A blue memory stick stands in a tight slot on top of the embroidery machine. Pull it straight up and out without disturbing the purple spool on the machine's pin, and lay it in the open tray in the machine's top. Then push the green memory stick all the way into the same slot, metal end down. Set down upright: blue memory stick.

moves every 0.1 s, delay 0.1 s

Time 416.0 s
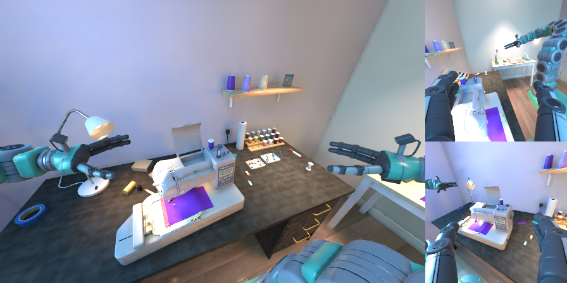C532 R591566334422521559561507579126t500425646i512574647m488574647e609537244 L428566336597507522521515403126t500575645i512426647m488426647e366546259

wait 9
Lt500499500i500501500m500501500
L504502503t500494500i500506500m500506500
L508504507t500488500i500512500m500512500
L513506512t500488500i500512500m500512500
L518508516t500490500i500511500m500511500
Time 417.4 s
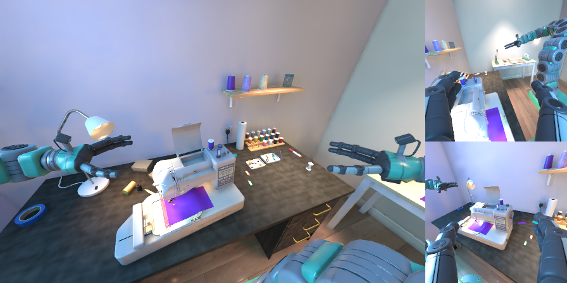C532 R591566334422521559561507579126t500425646i512574647m488574647e609537244 L430566337597507522521515403119t500569646i512432647m488432647e367546261

L522510521t500493500i500511500m500511500
L525511524499499501500t500495500i500511500m500511500
L527512524498498503500t500495500i500511500m500511500
L526512524498496505500t500494500i500511500m500511500
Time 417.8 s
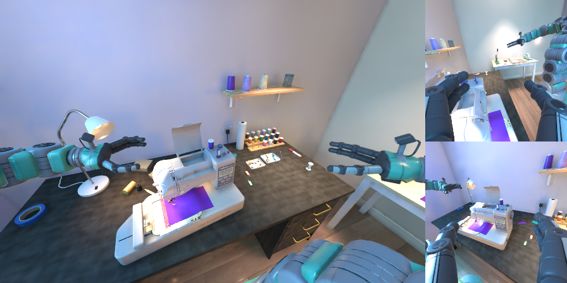C532 R591566334422521559561507579126t500425646i512574647m488574647e609537244 L439571345597507522521514403094t500558646i512447647m488447647e369547270

L526512524497495506500t500493500i500511500m500511500
L527512524497495506500t500492500i500512500m500512500
L528512524497495506500t500491500i500512500m500512500
L527513524496495506500t500491500i500512500m500512500
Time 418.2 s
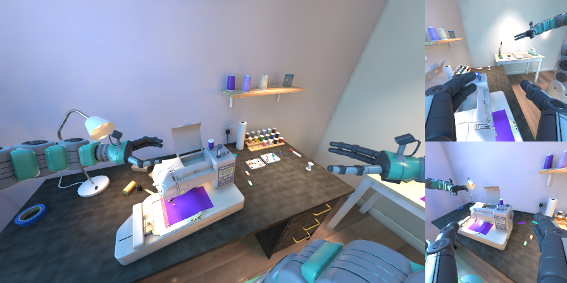C532 R591566334422521559561507579126t500425646i512574647m488574647e609537244 L451576356595515526524512404074t500550646i512459647m488459647e376545278

L528513523496496505500t500491500i500512500m500512500
L528513524497496505500t500491500i500511500m500511500
L528513523497496506500t500489500i500506500m500506500
L527513523496495506500t500488500i500505500m500505500
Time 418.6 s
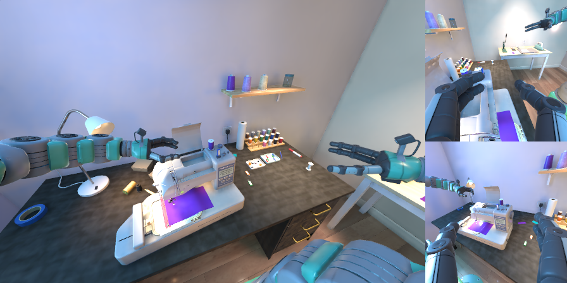C532 R591566334422521559561507579126t500425646i512574647m488574647e609537244 L463582366592524530528509404049t500540646i512473647m488473647e385542288

L528514523496495505500t500487500
L528515523497495505500t500496499i500505499m500505499
L528515522497496505500t500489496i500510497m500510497
L528515522496496505500t500497499i500501499m500501499
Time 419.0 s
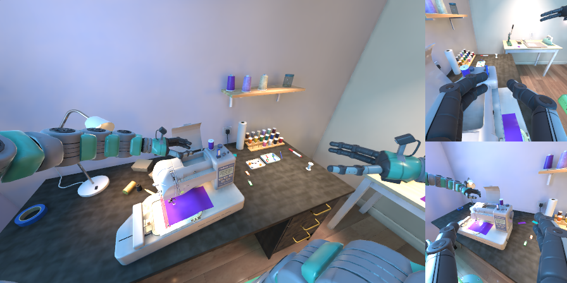C532 R591566334422521559561507579126t500425646i512574647m488574647e609537244 L475588376588533533533506406031t500527646i512478647m488478647e396540298

L528516522496495505500i500497501m500497501
L528516522496495505500t500501502
L528516522496495505500i500497501m500497501
L527515520496495505500
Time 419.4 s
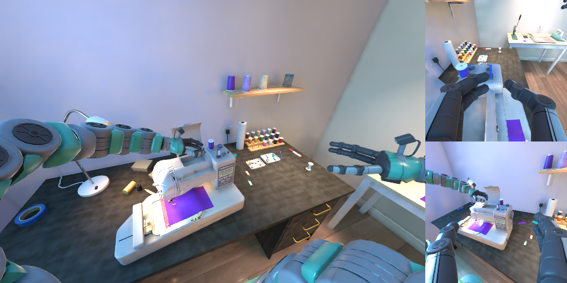C532 R591566334422521559561507579126t500425646i512574647m488574647e609537244 L487595386584542535537503407027t500523645i512479647m488479647e409539308

L525514517496496505500
L522514515497496504500
L518513512498497503500
L514511509499498502500
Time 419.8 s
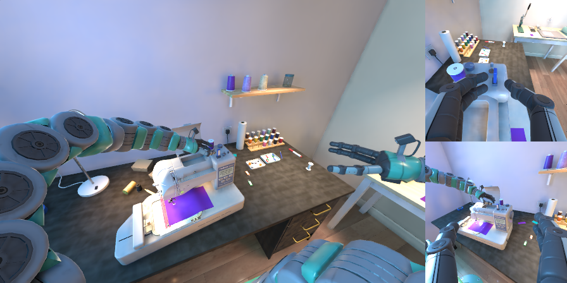C532 R591566334422521559561507579126t500425646i512574647m488574647e609537244 L498602393579549537542500409028t500523646i512478647m488478647e422538315

L511507506
L509505504499499500500
L505503502
hold
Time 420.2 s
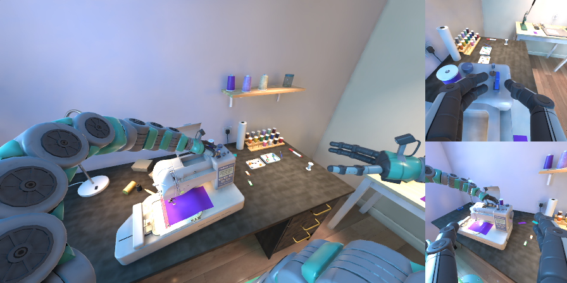C532 R591566334422521559561507579126t500425646i512574647m488574647e609537244 L503605396577551537544500410028t500523646i512478647m488478647e428539319

hold
L502502501501501501500t500496500i500503500m500503500
L504504502t500494500i500505500m500505500
L505504502500502500500i500505500m500505500
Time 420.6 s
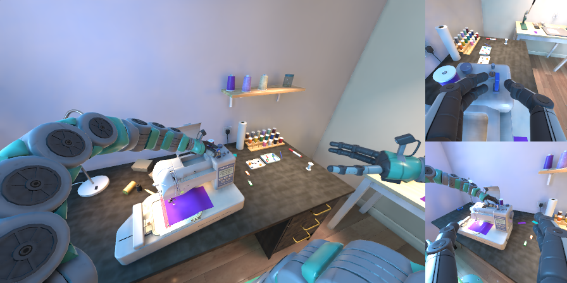C532 R591566334422521559561507579126t500425646i512574647m488574647e609537244 L504606397577552537543500410025t500521646i512479647m488479647e428540320

L504504501t500498500i500501500m500501500
L503503501t500493497i500506498m500506498
Lt500498500i500502500m500502500
Lt500495498i500504499m500504499
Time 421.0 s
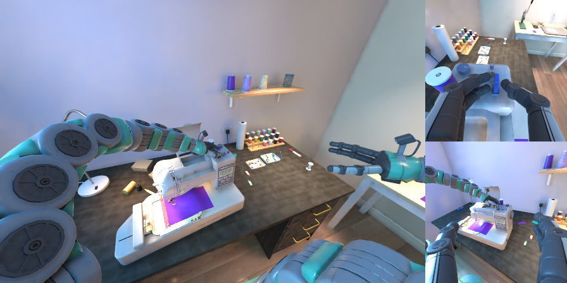C532 R591566334422521559561507579126t500425646i512574647m488574647e609537244 L505608397578552536542500409013t500515645i512484646m488484646e429541321

Lt500501501i500500501m500500501
Lt500497501i500504501m500504501
L500500500500501500500
Lt500496501i500505500m500505500
Lt500495500i500506500m500506500
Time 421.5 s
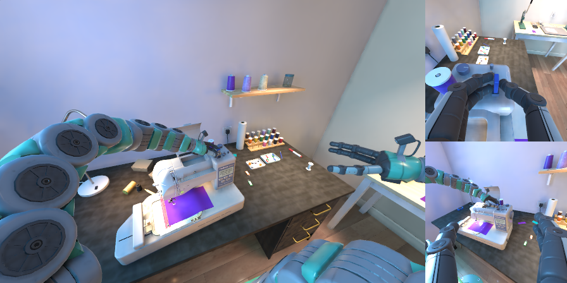C532 R591566334422521559561507579126t500425646i512574647m488574647e609537244 L505608397578552535541500409007t500512646i512488647m488488647e429541322

Lt500500499i500502499m500506499
Lt500489495i500508496m500508496
Lt500479489i500516492m500515492
Lt500471483i500521489m500521488
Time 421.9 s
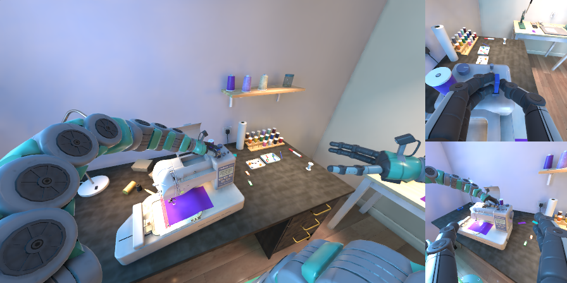C532 R591566334422521559561507579126t500425646i512574647m488574647e609537244 L505608397578552535541500409003t500511646i512491646m488491647e429541322

hold
L500499500i500521489m500521489
L500495500t500474484
L500492499
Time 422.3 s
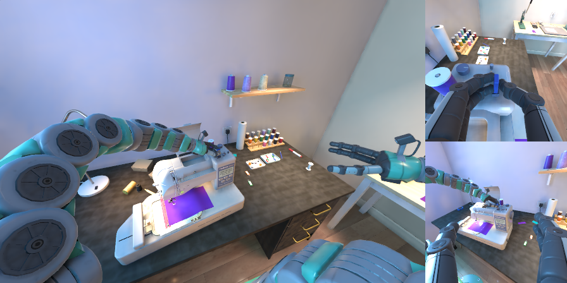C532 R591566334422521559561507579126t500425646i512574647m488574647e609537244 L506608397578552535541500409002t500510645i512491646m488491646e429541322

L499490499
L499489500
L500488500
L500488500
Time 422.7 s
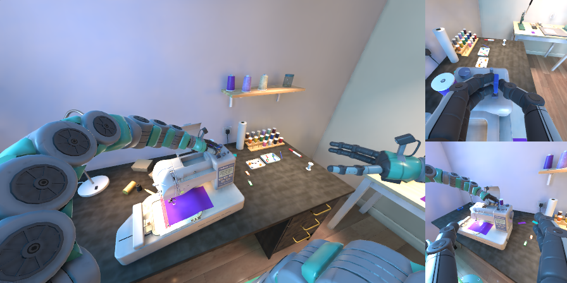C532 R591566334422521559561507579126t500425646i512574647m488574647e609537244 L506603397578552535541500409002t500509645i512491646m488491646e430539320

L500492500
hold
hold
hold
L490499500t500479489i500517492m500518492
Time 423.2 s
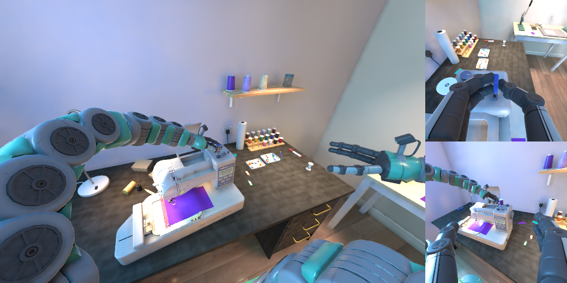C532 R591566334422521559561507579126t500425646i512574647m488574647e609537244 L506600397578552535541500409001t500509645i512491646m488491646e431537319

L479498499500498500500t500484492i500513494m500514494
L468499498500494500500t500487494i500511496m500511495
L460500497500489500500t500489496i500509497m500510496
L457502497500485500500t500491496i500508497m500508496
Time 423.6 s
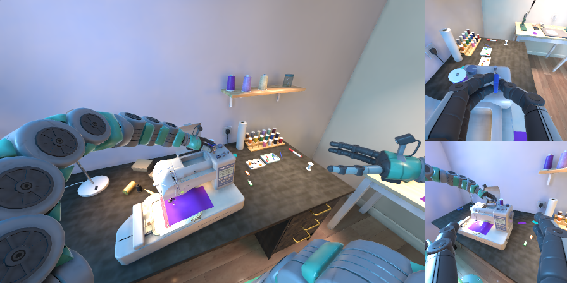C532 R591566334422521559561507579126t500425646i512574647m488574647e609537244 L497600397577551538545500411002t500510645i512490646m488491647e425536316

L460506496499483500500t500492497i500507497m500507497
L464511497500484500500t500492497
L471516497500486501500t500493497i500506497m500506497
L482521499499491501500i500506498m500506498
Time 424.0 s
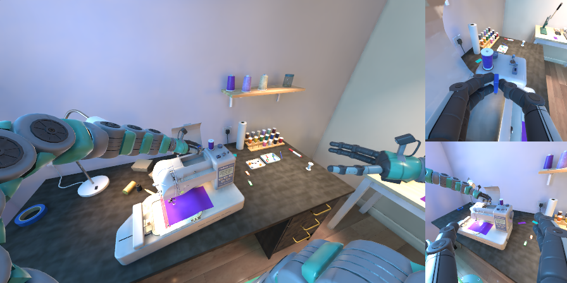C532 R591566334422521559561507579126t500425646i512574647m488574647e609537244 L480603396566551555564500423003t500511646i512490647m488490647e414537306

L491525499499496501500t500494497i500505498
L496524500500498501500
L499520500t500494498
L500511501
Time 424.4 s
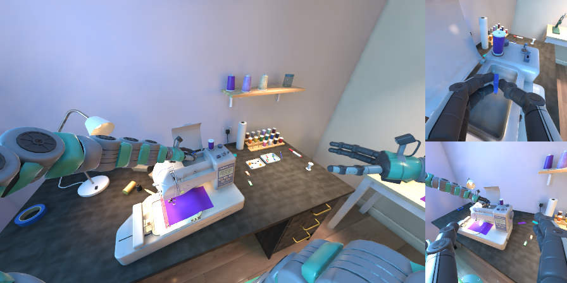C532 R591566334422521559561507579126t500425646i512574647m488574647e609537244 L474612395561551561571500429004t500511645i512490647m488490647e408543305

Lm500505498
hold
hold
L500502500
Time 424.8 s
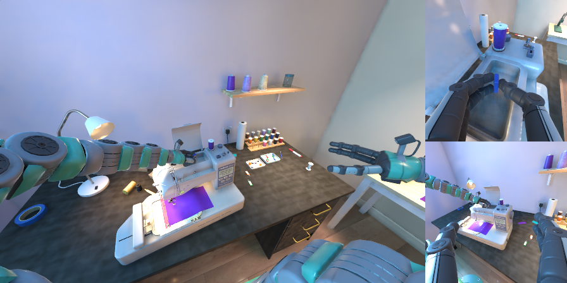C532 R591566334422521559561507579126t500425646i512574647m488574647e609537244 L474615396560551561571500430004t500511646i512490647m488490647e407546306

L500504499
L500504499500500501500
L501503500501500501500
L501502500
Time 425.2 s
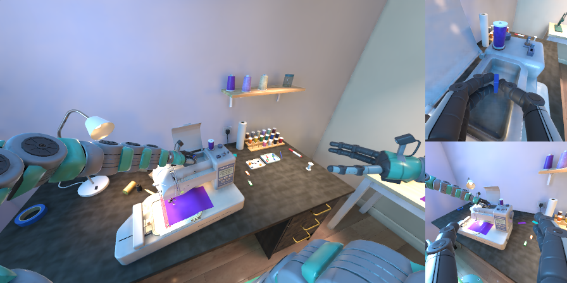C532 R591566334422521559561507579126t500425646i512574647m488574647e609537244 L474616395560552561571501430004t500511646i512490647m488490647e407546306

Lt500496498i500504499m500504498
Lt500499500i500501500m500501500
L500501500t500501500i500499500m500499500
Lt500501500i500499500m500499500
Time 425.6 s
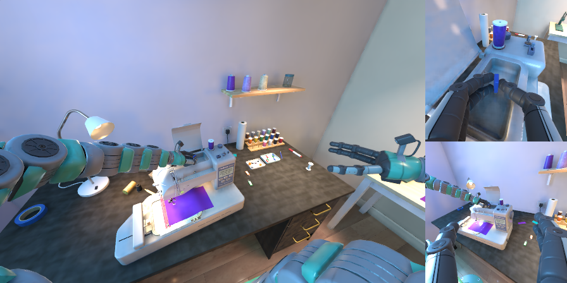C532 R591566334422521559561507579126t500425646i512574647m488574647e609537244 L475617395560551561571502430005t500511646i512489647m488490647e407547306

Lt500502500i500498500m500498500
Lt500502500i500497500m500497500
Lt500506500i500494500m500494500
Lt500507500i500493500m500493500
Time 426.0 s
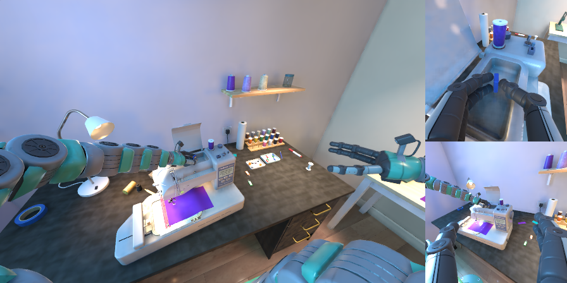C532 R591566334422521559561507579126t500425646i512574647m488574647e609537244 L475617395560551561571502430010t500514646i512487647m488487647e406547306

hold
Lt500503499
Li500499499
Lm500500499
hold
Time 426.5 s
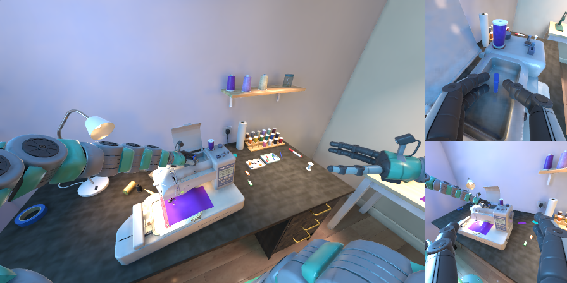C532 R591566334422521559561507579126t500425646i512574647m488574647e609537244 L475617395560551561571502430022t500520645i512481646m488481646e407547306

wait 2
R500500501502500497500t500503500i500498500m500498500 L496494496
R500501501505500494500t500508500i500492500m500492500 L491487491
R499502503508499490500t500512500i500488500m500488500 L488483487
R498503504509498487500t500511500i500489500m500489500 L486481484498501501500
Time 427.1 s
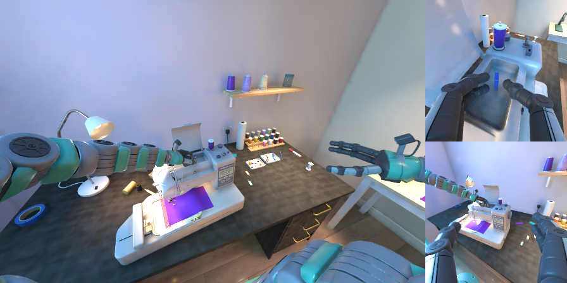C532 R591566334423523560561499579120t500431646i512568647m488568647e608537243 L472613393560551562571502430022t500520645i512481646m488481646e406545303

R497504506510498485500t500508499i500490499m500490499 L483479479496502502500e510467478
R496505508511498485500t500506500i500489500m500489500 L482479477496503503500e514466476
R496507511511498484500t500505500i500489500m500489500 L485483480496503503500e513473480
R496509513510498484500t500506500i500488500m500488500 L490489485496502502500e510482487
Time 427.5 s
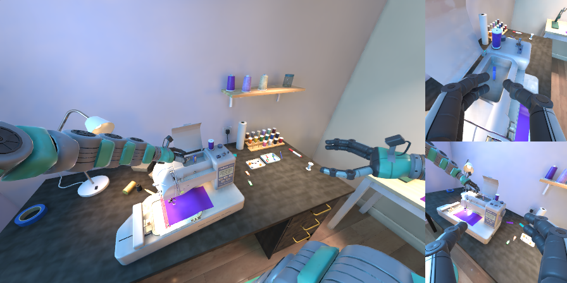C532 R590568338427530561556474579096t500441646i512554647m488554647e606538243 L465605384559556558569501428022t500520645i512481646m488481646e409533293

R494510514510498484500t500507500i500489496m500489496 L495495492e505491494
R494512517510497484500t500508500i500489492m500489492e494497507 L498499498499501501500e501497499
R493514518509496484500t500508500i500488486m500488486e494493512
R494516520509497485500t500509497i500488487m500488487e496496512
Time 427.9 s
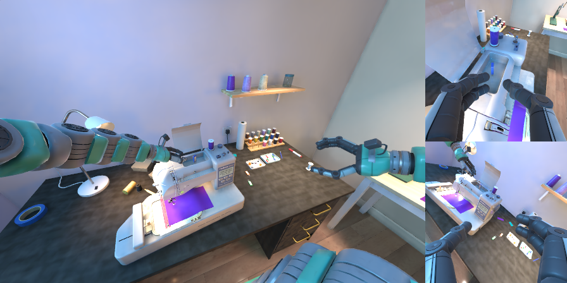C532 R587573345432538563543450576073t500449646i512539641m488539641e604537245 L463603381559559555568500427022t500520645i512481646m488481646e411528290

R493517521509497484500t500509493i500489491m500489491e498502511
R493518522509496484500t500509490i500490497m500490497e500504511
R492519523509495484500t500511487i500494499m500494499e501505513
R491521525508496484500t500511490i500495500m500495500
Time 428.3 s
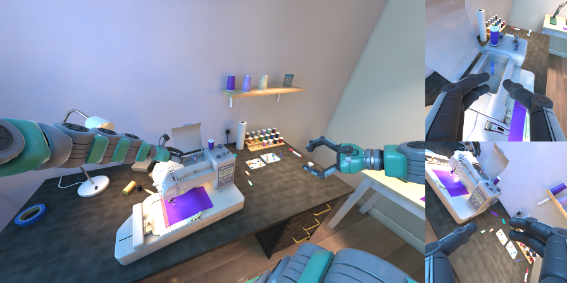C532 R585581354438544565525432570047t500462638i512526631m488526631e604537251 L463603381559559555568500427022t500520645i512481646m488481646e411528290

R490523525508495484500t500509494
R492525526508495483500t500506498
R491526527508495483500t500505499
R490528527507495483500t500505500
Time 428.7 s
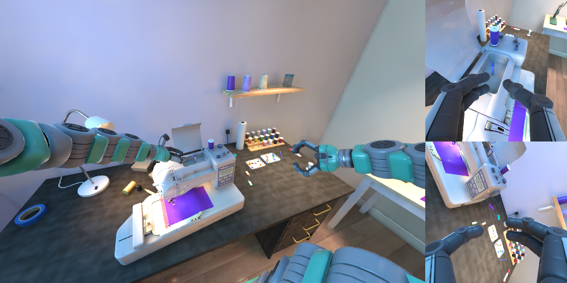C532 R581592365444551566501421562033t500472630i512523631m488523631e606540259 L463603381559559555568500427022t500520645i512481646m488481646e411528290

R491529527507494483500
R492530528507494484500
R491533528506494484500
R490534527506494483500
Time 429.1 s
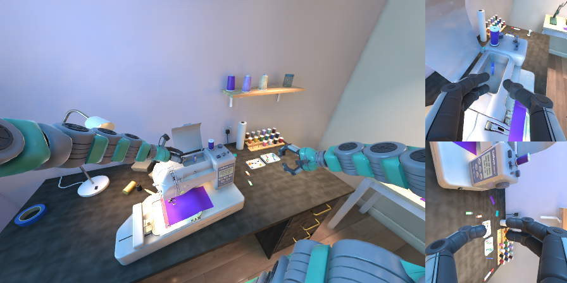C532 R577605377450556566476418552029t500477629i512522631m488522631e608544270 L463603381559559555568500427022t500520645i512481646m488481646e411528290

R490534527506493483500
R491535527505493483500
R491537527505493483500
R491537527505493483500
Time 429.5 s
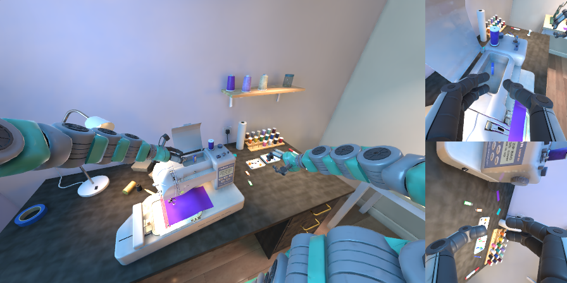C532 R573620389458563566451423541029t500477630i512522631m488522631e608548285 L463603381559559555568500427022t500520645i512481646m488481646e411528290

R492537526505493483500
R492538524504492484500
R491539523503492484500
R492537522504492483500
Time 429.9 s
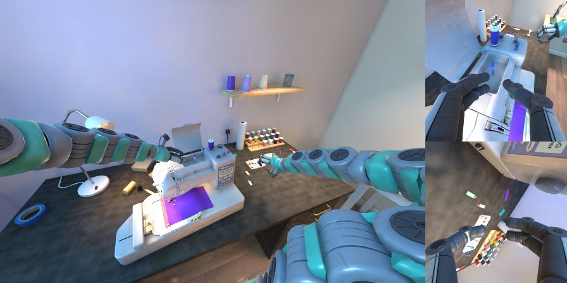C532 R570636400465567565429436529029t500477630i512522631m488522631e608553302 L463603381559559555568500427022t500520645i512481646m488481646e411528290

R492537520503491483500
R492537520503491484500
R494535519503491484500
R494536516502491484500
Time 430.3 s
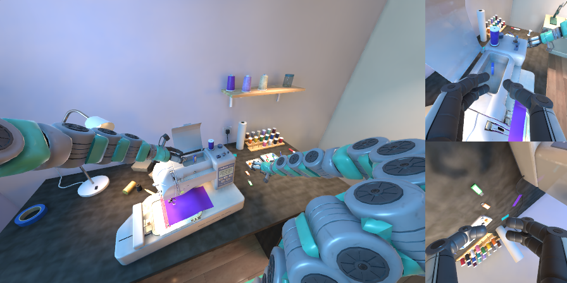C532 R567652409473572564413454514029t500477630i512522631m488522631e603557320 L463603381559559555568500427022t500520645i512481646m488481646e411528290

R495535515501491483500
R494536513501491484500
R496534511501493487500
R497531508500495491500
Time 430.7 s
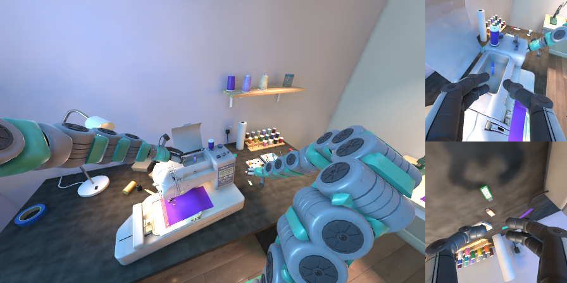C532 R564667415480576562403475500029t500477630i512522631m488522631e593561338 L463603381559559555568500427022t500520645i512481646m488481646e411528290

R498526506500498495500
R499521503500499498500
R500511502
hold
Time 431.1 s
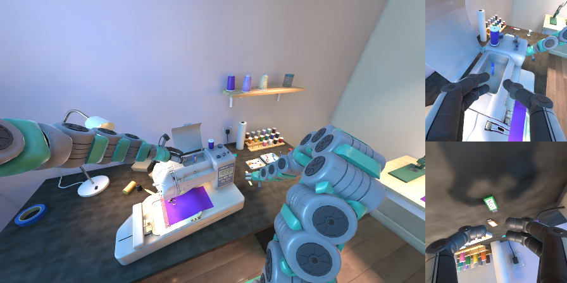C532 R564677418483577562402481496029t500477630i512522631m488522631e588567348 L463603381559559555568500427022t500520645i512481646m488481646e411528290

hold
hold
R500508500500501500500e501507503
R500516500
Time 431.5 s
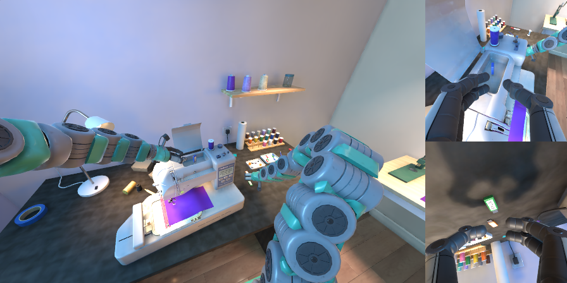C532 R564678418483577562402481497029t500477630i512522631m488522631e588568348 L463603381559559555568500427022t500520645i512481646m488481646e411528290

R499519500500501500500
R499518500
R500514501500501500500
R500510501
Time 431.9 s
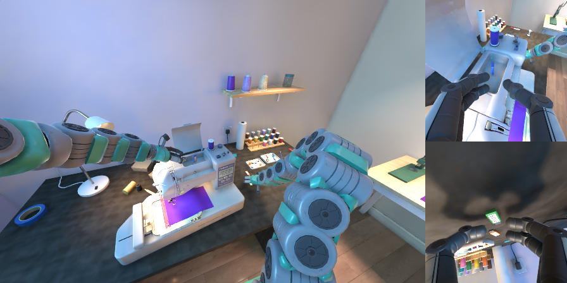C532 R564686418484577562402481498029t500477630i512522631m488522631e588574352 L463603381559559555568500427022t500520645i512481646m488481646e411528290

R500508500
R500508499
R500505499
hold
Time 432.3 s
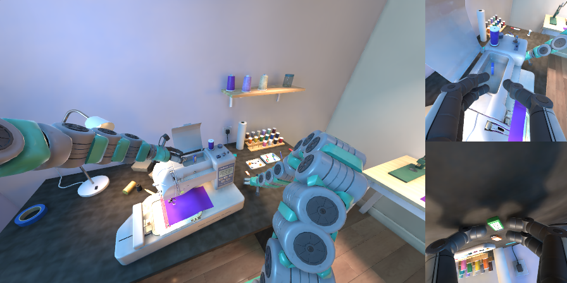C532 R564689418484576562402481498028t500477629i512522631m488522631e588577354 L463603381559559555568500427022t500520645i512481646m488481646e411528290

hold
Rt500503501i500495500m500495500
hold
Ri500495500m500495500
Rt500503500i500495500m500495500
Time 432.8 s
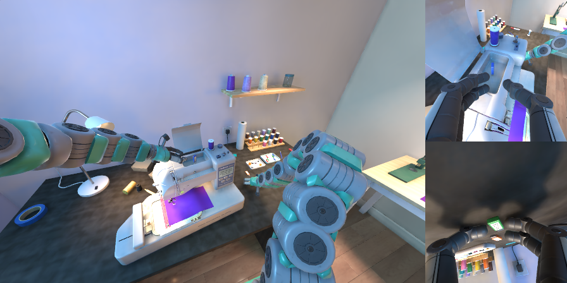C532 R564689418484577562402481498023t500479630i512520631m488519631e588577354 L463603381559559555568500427022t500520645i512481646m488481646e411528290

Rt500503500i500495500m500495500
Rt500503500i500495500m500495500
R500503500t500504500i500495500m500495500
Rt500504500i500495500m500495500
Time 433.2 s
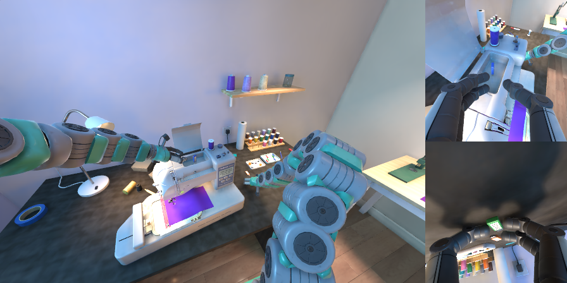C532 R564689418484577562402481499016t500482630i512517630m488514631e588577354 L463603381559559555568500427022t500520645i512481646m488481646e411528290

Rt500504500m500495500
Rt500504500m500495500
Rt500499500i500500501m500495500
Rt500500499i500499500m500500499
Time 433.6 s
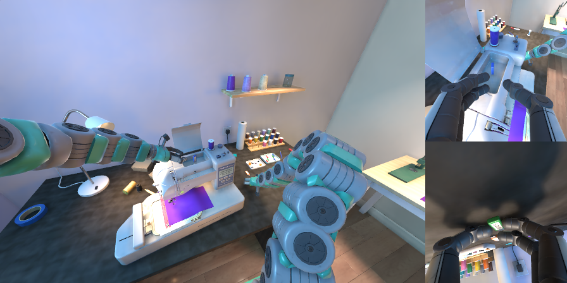C532 R564689418484577562402481499009t500486630i512516630m488508631e588577354 L463603381559559555568500427022t500520645i512481646m488481646e411528290

Rt500502497i500497499m500499498
hold
hold
Rt500502500
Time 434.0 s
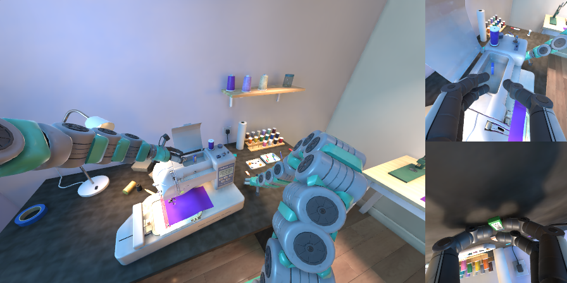C532 R564689418484577562402481499008t500487629i512517630m488506629e588577354 L463603381559559555568500427022t500520645i512481646m488481646e411528290

hold
hold
R500497499t500504498i500494499m500498499
R500492499t500506496i500492497m500496498
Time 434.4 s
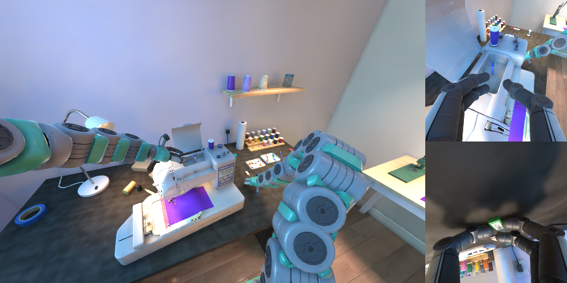C532 R564689418484577562402481499007t500487629i512517630m488506629e588577354 L463603381559559555568500427022t500520645i512481646m488481646e411528290

R500489500t500506497m500497499
R500488500t500504498i500494498m500499500
R500488500t500503498i500495498m500501501
R500489501t500503498
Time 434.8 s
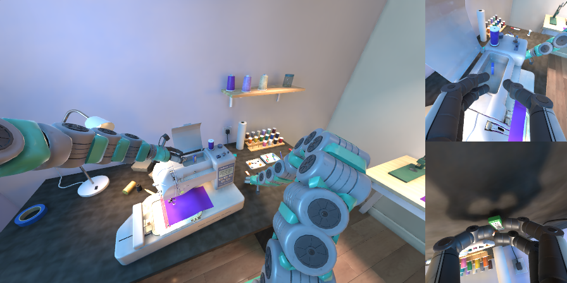C532 R564685418484577562402481498005t500487629i512517631m488503628e588574352 L463603381559559555568500427022t500520645i512481646m488481646e411528290

R500493501
Ri500494498
hold
hold
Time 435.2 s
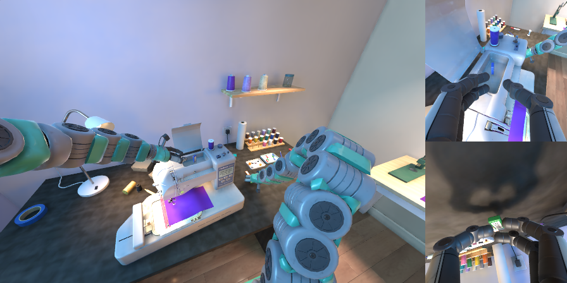C532 R564682418484577562402481498006t500487629i512517631m488504629e587571351 L463603381559559555568500427022t500520645i512481646m488481646e411528290

R500493500500503502500
R500483500499506505500
R500473499497509509500
R499467499497512511500
